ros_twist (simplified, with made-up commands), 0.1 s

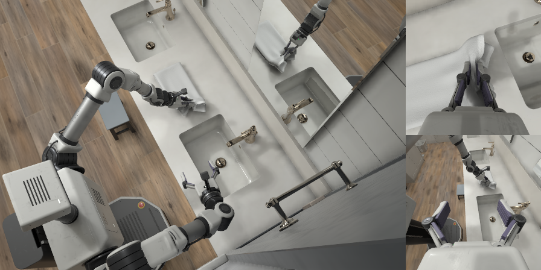R 513 -73 416, 8 89 -44, 100 -9 0, 96. L 686 333 64, 70 -16 -69, -32 -94 -10, 10. Camera 403 -349 1518, 16 32 -93, 87 -49 -1

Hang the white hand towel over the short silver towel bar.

right_twist: {linear: {x: 0.000, y: -0.002, z: 0.089}, angular: {x: 0.00, y: 0.00, z: 0.00}}
right_gripper: {position: 0.096}
left_twist: {linear: {x: 0.003, y: -0.001, z: 0.090}, angular: {x: 0.00, y: 0.00, z: 0.00}}
left_gripper: {position: 0.006}
